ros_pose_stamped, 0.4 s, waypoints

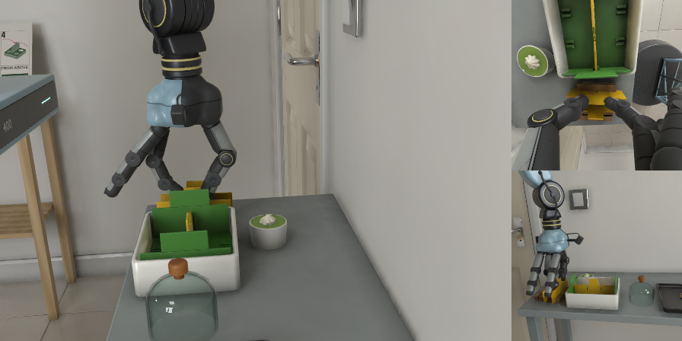R 475 -123 74, 0 0 -100, -100 7 0, 25, tips 0 -26 176, 30 120 161, 0 23 178, -30 119 162. Camera 555 -986 384, 2 95 -32, 100 -4 -4
pose: {position: {x: 0.4747, y: -0.1228, z: 0.0737}, orientation: {x: -0.681, y: 0.732, z: 0.001, w: 0.001}}
gripper: {position: 0.0249}
thumb: {thumb_x: 0.0000, thumb_y: -0.0257, thumb_z: 0.1755}
index: {index_x: 0.0303, index_y: 0.1197, index_z: 0.1612}
middle: {middle_x: 0.0000, middle_y: 0.0225, middle_z: 0.1777}
ring: {ring_x: -0.0303, ring_y: 0.1194, ring_z: 0.1617}

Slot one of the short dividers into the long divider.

pose: {position: {x: 0.4748, y: -0.1228, z: 0.0895}, orientation: {x: -0.681, y: 0.732, z: 0.001, w: 0.001}}
gripper: {position: 0.0099}
thumb: {thumb_x: 0.0000, thumb_y: -0.0158, thumb_z: 0.1726}
index: {index_x: 0.0303, index_y: 0.1062, index_z: 0.1701}
middle: {middle_x: 0.0000, middle_y: 0.0092, middle_z: 0.1731}
ring: {ring_x: -0.0303, ring_y: 0.1067, ring_z: 0.1707}
